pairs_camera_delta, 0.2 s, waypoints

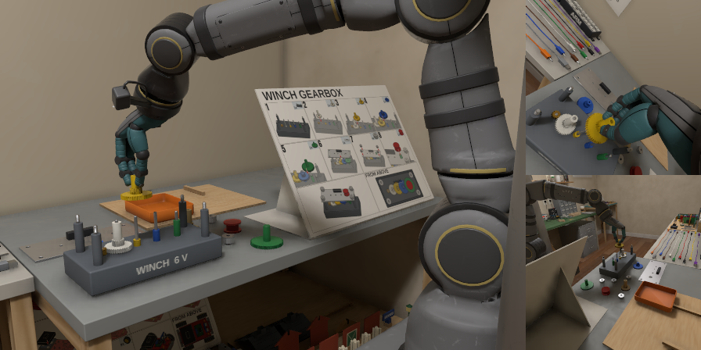R -187 5 705, 1 98 21, -68 -14 72, 5, tips 13 31 104, 21 50 105, 5 48 105. Base. Camera 290, -1 -98 -20

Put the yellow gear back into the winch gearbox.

position x=-4 y=+20 z=+2 rotation rx=+0.0 ry=+1.7 rz=+0.7 grip=-5 thumb thumb_x=+1 thumb_y=+5 thumb_z=-2 index index_x=-1 index_y=-3 index_z=-1 middle middle_x=+1 middle_y=-1 middle_z=-1 | base forward=+0 left=+0 turn_left=+0.0
